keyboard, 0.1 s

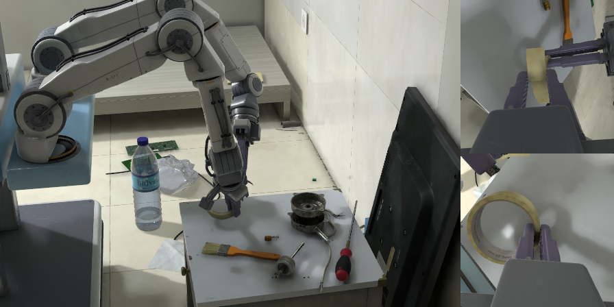R -9 955 1622, 6 85 53, 69 34 -63, 7. L 9 902 1702, -9 69 -72, -21 -72 -66, 23. Camera 996, -1 44 90, 100 2 0

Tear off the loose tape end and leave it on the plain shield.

R> x1 L> d11 s7 i3 e1 l2 x4
